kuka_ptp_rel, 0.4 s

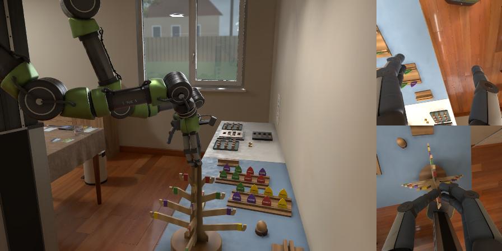R joints -46 35 64 23 -75 113, 530 254 1089, 24 -8 -97, 27 -95 15, 0, tips 0 -8 143, 12 8 146, -12 8 146. L joints 62 11 85 -38 -113 -71, 226 621 994, 0 0 -100, -100 0 0, 126, tips 0 75 145, 12 -74 147, -12 -74 147. Torso joints 840. Base. Camera 954 -449 1404, -53 82 -24, 84 54 0

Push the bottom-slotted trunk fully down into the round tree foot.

R: PTP_REL {A1 0.04, A2 -0.05, A3 0.68, A4 0.04, A5 -0.19, A6 1.17}
R: GRIP(5.6)
R: SET_thumb({thumb_x 0.0, thumb_y -25.7, thumb_z 12.9})
R: SET_index({index_x 0.0, index_y 24.3, index_z 10.6})
R: SET_middle({middle_x 0.0, middle_y 23.7, middle_z 10.2})
L: PTP_REL {A1 0.02, A2 -0.07, A3 0.12, A4 0.00, A5 -0.01, A6 -0.04}
